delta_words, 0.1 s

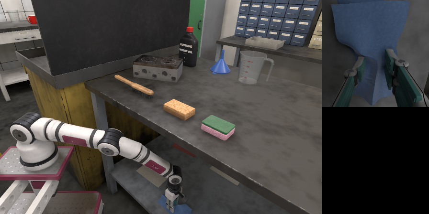R 81 1035 696, 1 100 1, -70 1 -72, 32. Camera 1281, 1 50 86, 100 -1 0

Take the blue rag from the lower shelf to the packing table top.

R left 2 up 3 near 2 tipaway 0 close 1
